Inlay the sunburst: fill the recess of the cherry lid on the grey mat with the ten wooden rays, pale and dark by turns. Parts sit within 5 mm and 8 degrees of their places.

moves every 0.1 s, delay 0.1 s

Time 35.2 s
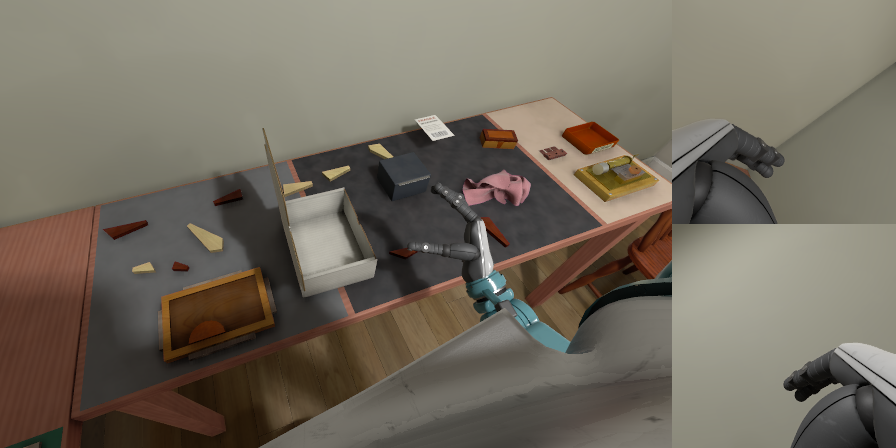C553 R541611339411483541545466583096t515488623i521606624m504606625e595597242 L349596234499488599600494500096t515512623i521394624m504394625e427580146 E473553

hold
L500500501
L498499504498499501500
L495497509494497502500e496499501
L494495514489496502500e493497500
L496496520485498502500e491497501
L501497525481500502500e490499503
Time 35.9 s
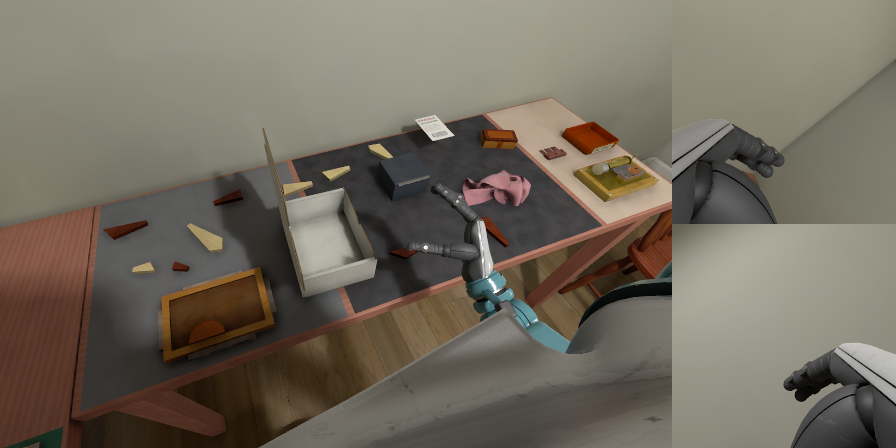C553 R541611339411483541545466583096t515488623i521606624m504606625e595597242 L347595239496499600600497504096t515512623i521394624m504394625e425579146 E473553

L508498528478503502500e489498503
L518500529476508502500e489498503
L527501527476513502500e489497503
L534502524477517502500e489496502
L536502519479518503500e489496502
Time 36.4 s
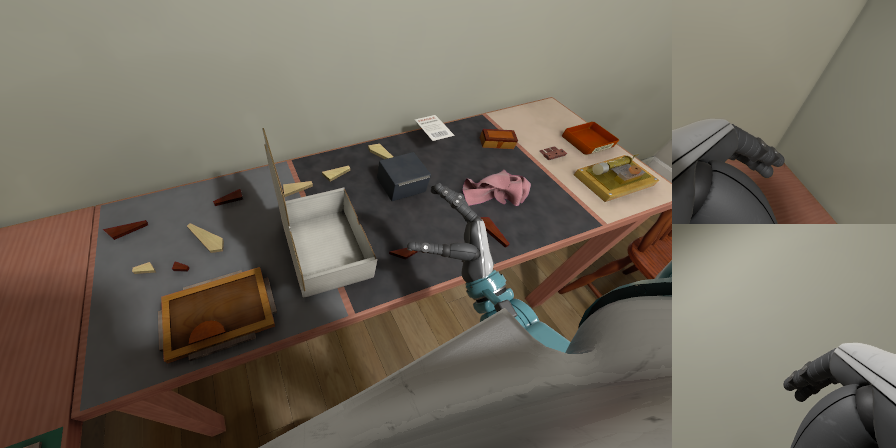C553 R541611339411483541545466583096t515488623i521606624m504606625e595597242 L354596251505534594600500494096t515512623i521394624m504394625e420579148 E473553

L533502513484516503500e492497501
L525501507489513502500e494497501
L514501503494507501500
hold
hold
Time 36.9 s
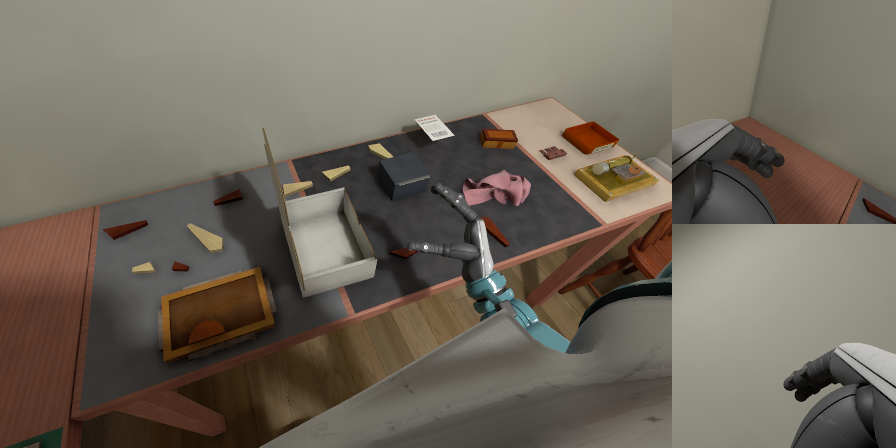C553 R541611339411483541545466583096t515488623i521606624m504606625e595597242 L369598257525557578595500470096t515512623i521394624m504394625e417578149 E473553

L499500500500501500500
hold
L500500500500500500500
R500501502
R500503509499502498500
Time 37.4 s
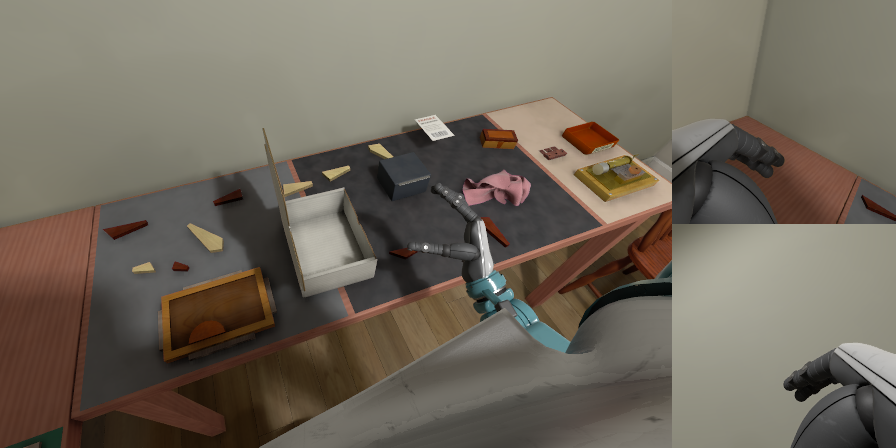C553 R541611339411483541545466583096t515488623i521606624m504606625e595597242 L369598257525557578595500469096t515512623i521394624m504394625e416577149 E473553

R500507520498504494500e499504512
R499511532496505491500e499505520
R499515543495506488500e498507527
R501517552493508485500e496508533
R502517559492508482500e495507539
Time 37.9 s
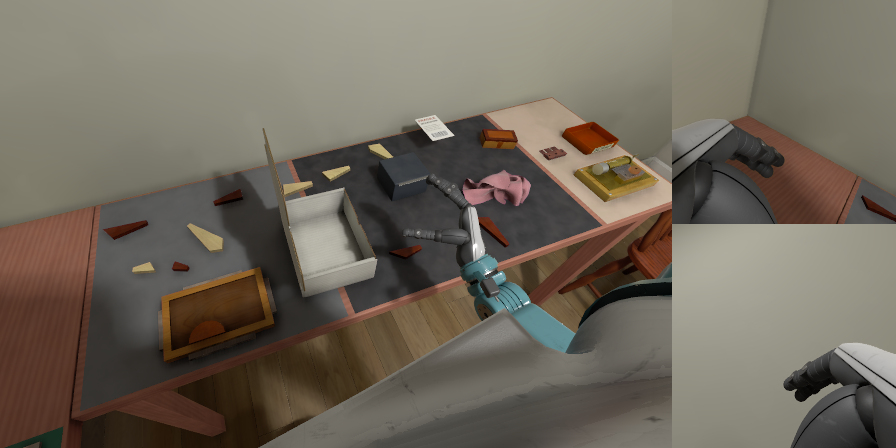C553 R540616352412495548546465581096t515488623i521606624m504606625e594600250 L369598257525557578595500469096t515512623i521394624m504394625e417577149 E473553

R502516565491508480500e494504544
R504513568489507478500e493501549
R505509568488505476500e492497551
R508503566487502475500
R510498561486499476500e492487553
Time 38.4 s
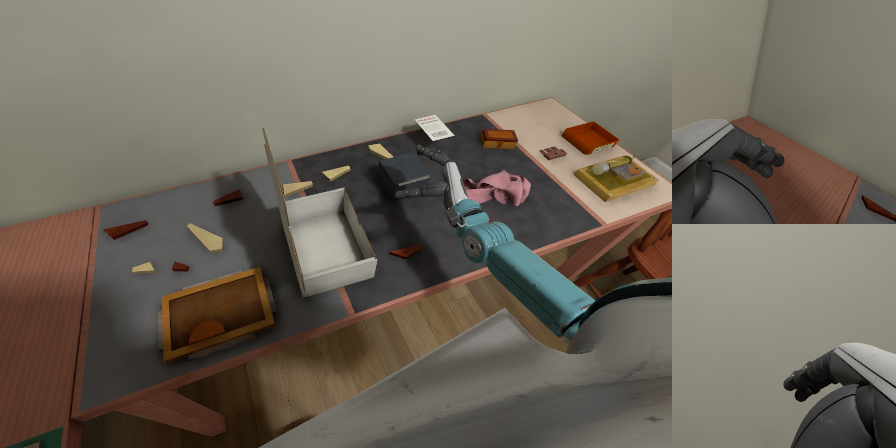C553 R543625385424534555543462582096t515488623i521606624m504606625e591601274 L369598257525557578595500469096t515512623i521394624m504394625e417577149 E473553

R513494553484496478500e494482551
R515493540482492481500e495479546
R518493525482489486500e498477539
R518494511482487491500e501476531
R517493499483485495500e504476525
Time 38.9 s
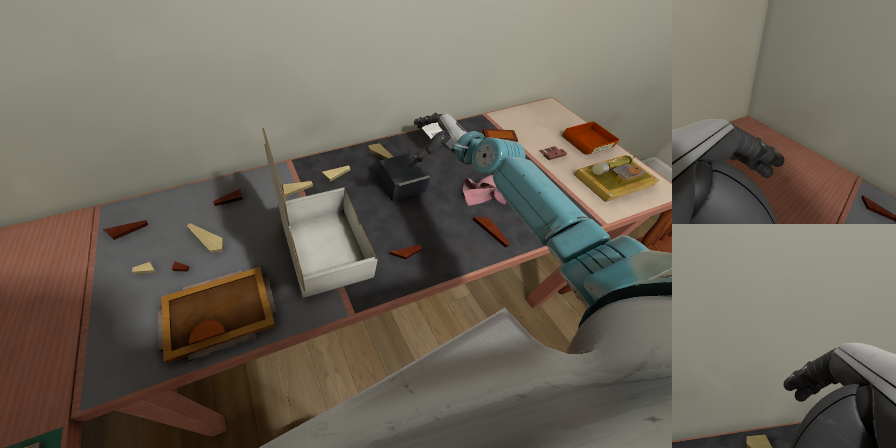C553 R550624409438571532521476595096t515488623i521606624m504606625e589591299 L369598257525557578595500469096t515512623i521394624m504394625e417577149 E473553

R514490492485483499500
R511486488489483503500
R509483486492485505500
R507483487495487506500e506486508
R506484490497490505500e506488507
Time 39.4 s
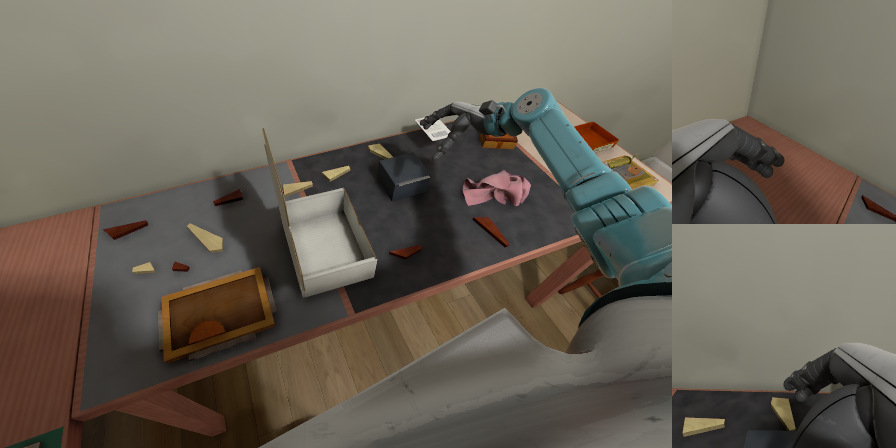C553 R557618403433574495491499600096t515488623i521606624m504606625e592579310 L369598257525557578595500469096t515512623i521394624m504394625e417577149 E473553

R504489493498493504500e503492504
R502494496e501496502
R500498499500499501500e500498501
hold
hold
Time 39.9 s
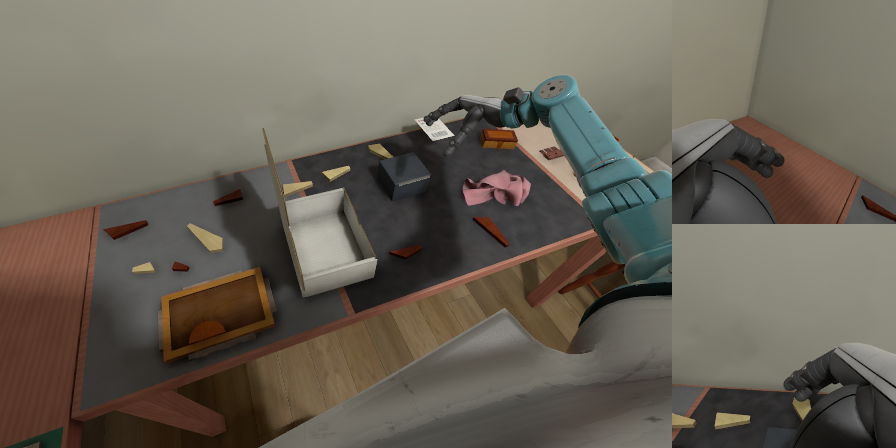C553 R558613400430571488482500598096t515488623i521606624m504606625e593577311 L369598257525557578595500469096t515512623i521394624m504394625e417577149 E473553

hold
B504498507
B511493522
B520487540
B527483554
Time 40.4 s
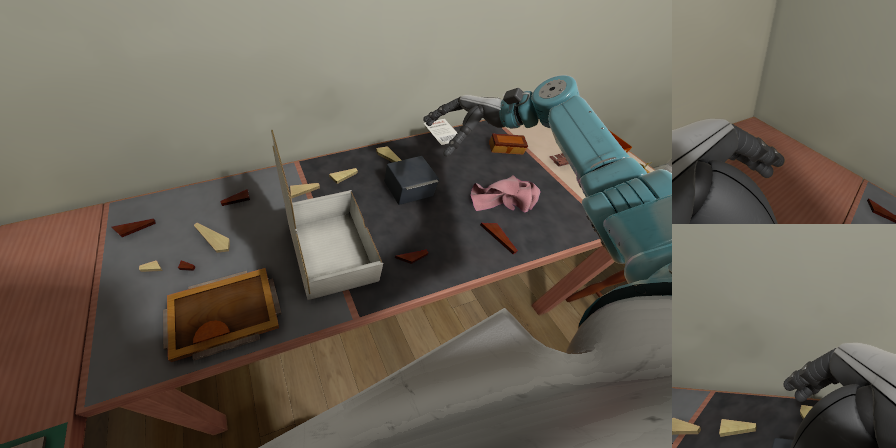C552 R558613400430571488483500598096t515488623i521606624m504606625e594577310 L369598257525557578595500469096t515512623i521394624m504394625e415578150 E473553

R500502502 B531481561
B532480563
B530482559
B524485549
B516489533
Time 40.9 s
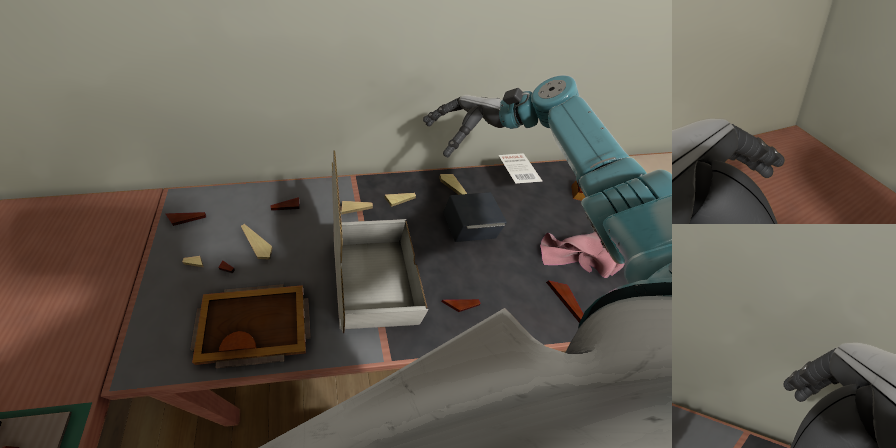C553 R558614400430571487482500598096t515488623i521606624m504606625e593577311 L369598257525557578595500469096t515512623i521394624m504394625e417577148 E473553

B507495515
hold
hold
hold
hold
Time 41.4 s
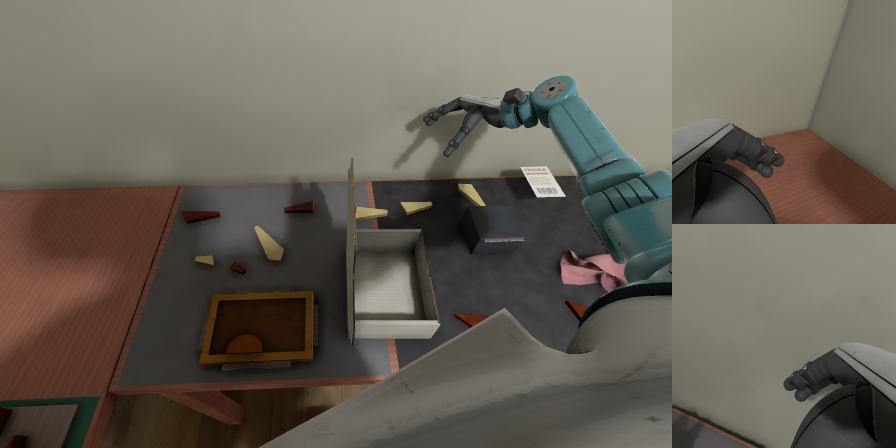C553 R558613400430571488482500598096t515488623i521606624m504606625e593577312 L369598257525557578595500469096t515512623i521394624m504394625e417577149 E473553

hold
hold
hold
R500503500 L500503500e502506501
R500509500e497511500 L500509500e504515503
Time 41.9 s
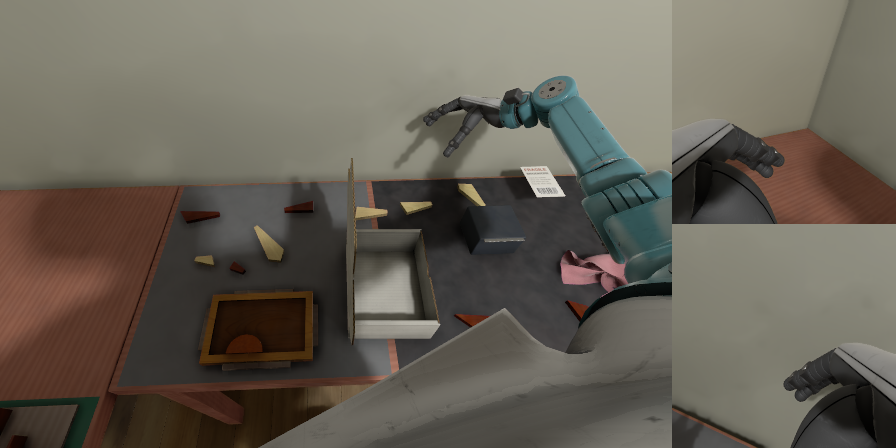C553 R558613400430571488483500598096t515488623i521606624m504606625e593577311 L369598257525557578595500469096t515512623i521394624m504394625e417577149 E473553

R500516500e496520500 L500515500e506524505
R500522500e495525501 L500521500e506528505
R500527500e495527501 L500527501e506530505
R500527500e496526501 L500526501e506528505
R500524500e498524501 L500523500e504525504
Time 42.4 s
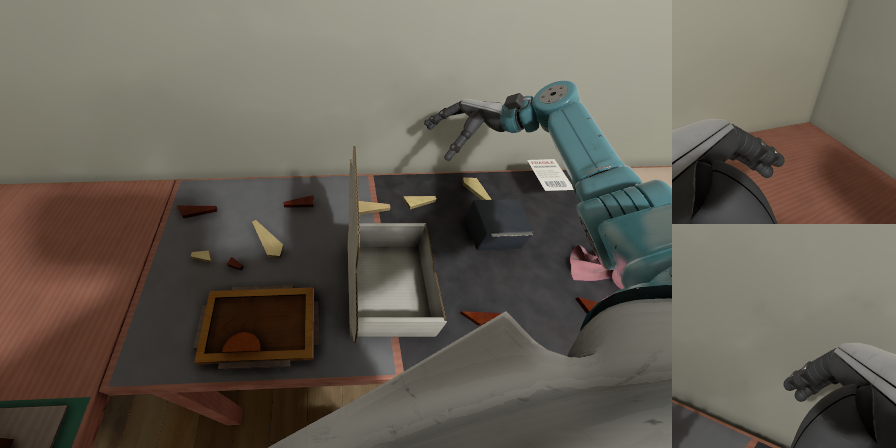C553 R559616398430571488482500598096t515488623i521606624m504606625e591580310 L370600255525557578595500469096t515512623i521394624m504394625e421582150 E473553

R500521500e499524501 L500521499e503523503
R500521500e499524500 L500521500e503523503
R500520500e500523500 L500520500e502522503
R500519500e500523500 L500520500e502522503
R500520500e500524500 L500520500e502522503
